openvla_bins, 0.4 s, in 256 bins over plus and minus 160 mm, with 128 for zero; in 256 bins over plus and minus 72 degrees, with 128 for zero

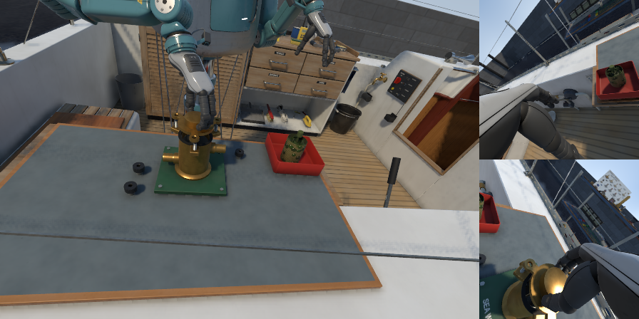R -101 -99 526, -19 76 62, 58 60 -55, 47, tips 16 16 124, 24 78 125, 5 78 125. L 258 -369 804, -19 75 63, -73 -54 43, 96, tips 15 12 123, 21 -106 124, 4 -106 125. Base. Camera 464, 19 -75 -63

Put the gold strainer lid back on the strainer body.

128 130 130 128 127 128 86 128 128 128 128 128 128 128 128 128 128 128 128 128 128 128 255 128 128 128 128 128 128 128 128 128 128 128 128
